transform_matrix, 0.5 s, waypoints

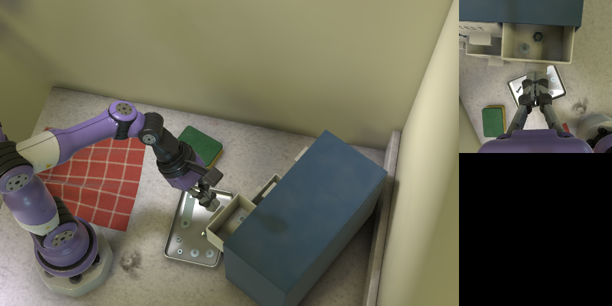R 265 -110 1085, 23 -46 -86, -91 -42 -2, 0. Camera 40 -595 2280, 23 41 -88, 85 -52 -2
matrix: 0.355 -0.905 0.234 0.265 -0.781 -0.424 -0.458 -0.110 0.514 -0.020 -0.857 1.085; gripper: 0.000

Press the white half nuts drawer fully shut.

matrix: 0.384 -0.894 0.232 0.267 -0.766 -0.448 -0.460 -0.114 0.515 -0.001 -0.857 1.082
